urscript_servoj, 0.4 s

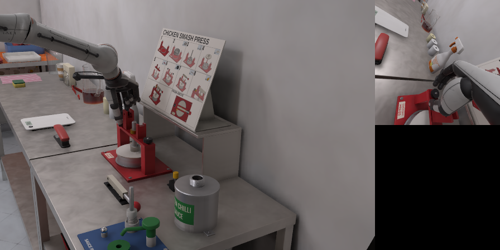R joints -16 20 92 21 42 -74, 689 264 143, 15 -5 -99, 56 83 4, 42, tips 22 35 177, 34 98 178, 9 98 178, -14 57 94, -30 55 85. Torso joints 409. Base. Camera 185 -1100 615, 48 82 -33, 87 -49 2
servoj([-0.2826, 0.3550, 1.5997, 0.3706, 0.7306, -1.2994])
rq_move(177)
set_thumb([0.022, 0.035, 0.177])
set_index([0.034, 0.098, 0.178])
set_middle([0.009, 0.098, 0.178])
set_ring([-0.014, 0.057, 0.094])
set_little([-0.030, 0.055, 0.085])
set_torso([0.409])
set_base([0.000, 0.000, 0.0000])

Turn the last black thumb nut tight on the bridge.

servoj([-0.2829, 0.3583, 1.5948, 0.3605, 0.7362, -1.2953])
rq_move(192)
set_thumb([0.022, 0.041, 0.177])
set_index([0.034, 0.092, 0.178])
set_middle([0.009, 0.092, 0.178])
set_ring([-0.014, 0.058, 0.093])
set_base([0.000, 0.000, -0.0002])
